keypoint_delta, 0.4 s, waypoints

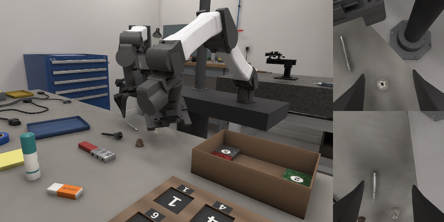R -112 229 764, 18 95 -25, 86 -3 51, 75. L -13 209 680, -10 83 55, 97 -6 25, 75. Camera 1067, 1 28 96, 100 -2 0

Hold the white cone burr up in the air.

R500505499500499498499500499 L499505500498499501498499499
